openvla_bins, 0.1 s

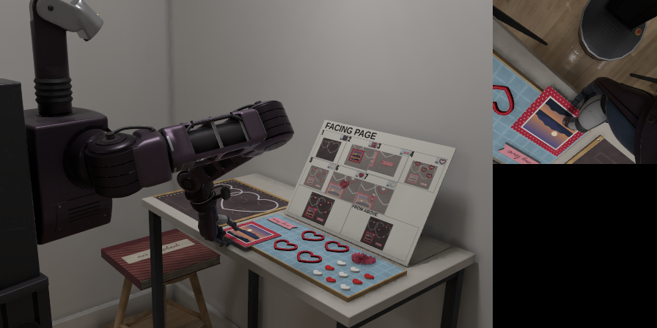R -37 179 1339, 67 34 66, -40 91 -7, 14, tips 13 21 105, 13 58 106, 5 37 62, -8 34 55, -18 33 50. Base. Camera 564, 1 -96 -27

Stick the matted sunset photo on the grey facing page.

129 128 129 128 128 128 44 128 128 128 128 128 128 128 128 128 128 128 128 128 128 128 128 128 128
